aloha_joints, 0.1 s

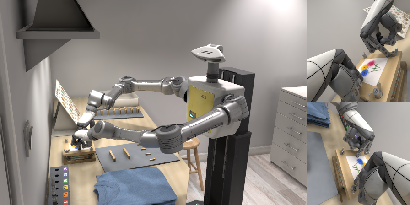R joints 55 70 -56 112 68 -54 26, 663 -277 77, -1 0 -100, 85 53 0, 0, tips 22 48 87, 19 50 134, 7 47 80, -11 43 71. L joints 77 21 -80 78 52 -26 40, 731 -188 69, 14 -34 -93, -57 74 -35, 0, tips 22 -47 87, 18 -54 135, 7 -47 81, -11 -44 71. Torso joints 623. Base. Camera 1098 1233 772, -47 -83 -30, -88 48 2
[1.351, 0.375, -1.392, 1.364, 0.911, -0.450, 0.702, 0.00, 0.022, -0.047, 0.087, 0.018, -0.054, 0.135, 0.007, -0.047, 0.081, -0.011, -0.044, 0.071, 0.953, 1.220, -0.975, 1.957, 1.192, -0.943, 0.447, 0.00, 0.022, 0.048, 0.087, 0.019, 0.050, 0.134, 0.007, 0.047, 0.080, -0.011, 0.043, 0.071, 0.623, 0.000, 0.000, 0.000]

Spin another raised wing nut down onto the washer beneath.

[1.346, 0.351, -1.414, 1.326, 0.934, -0.443, 0.683, 0.00, 0.023, -0.047, 0.087, 0.016, -0.067, 0.137, 0.006, -0.047, 0.081, -0.011, -0.044, 0.071, 0.944, 1.242, -0.968, 1.933, 1.227, -0.924, 0.398, 0.00, 0.023, 0.048, 0.087, 0.019, 0.051, 0.134, 0.007, 0.047, 0.081, -0.010, 0.043, 0.071, 0.622, 0.000, 0.000, 0.000]
